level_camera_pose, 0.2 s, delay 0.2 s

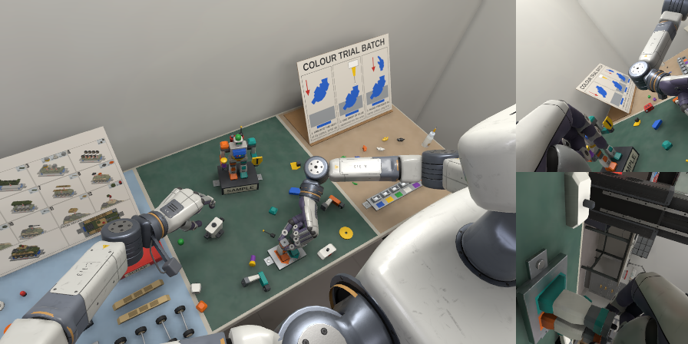R 122 883 441, -76 46 -46, 56 9 -82, 6, tips 13 32 124, 16 59 126, 7 45 62, -10 43 56, -22 42 51. L -91 727 433, 32 86 39, -55 50 -67, 22, tips 15 -21 124, 15 -73 126, 6 -44 74, -10 -40 66, -21 -39 59. Base. Camera 960, 4 79 61, 100 -5 0
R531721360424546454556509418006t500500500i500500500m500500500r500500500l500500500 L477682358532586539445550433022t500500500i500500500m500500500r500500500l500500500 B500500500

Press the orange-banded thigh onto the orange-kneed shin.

R530721361426547452558509419000t505531486i507466483 L477682359532586538445550433023l500500499
